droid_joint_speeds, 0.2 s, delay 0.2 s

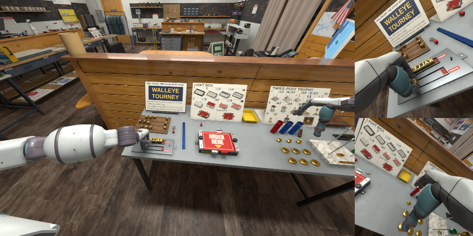R joints 25 73 -1 106 67 -72 17, 620 -559 292, 0 0 -100, 100 0 0, 119, tips 21 -14 152, 30 130 154, 6 130 155. L joints 66 66 -84 124 26 -64 78, 561 269 43, -1 0 -100, -100 -8 1, 8, tips 22 -38 153, 23 -77 155, 9 -56 79. Torso joints 551. Base. Head 7 42. Camera 135 10 688, 74 9 -67, 12 -99 0

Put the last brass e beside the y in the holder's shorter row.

[0.00, 0.00, 0.00, 0.00, 0.00, 0.00, 0.00, 0.00, 0.000, 0.000, 0.000, 0.000, 0.000, 0.000, 0.000, 0.000, 0.000, -0.02, 0.01, 0.00, -0.01, -0.01, 0.03, 0.00, 1.00, 0.000, 0.000, 0.000, 0.000, 0.000, 0.000, 0.000, 0.000, 0.000, 0.000, 0.000, 0.000, 0.00, 0.00, 0.00]
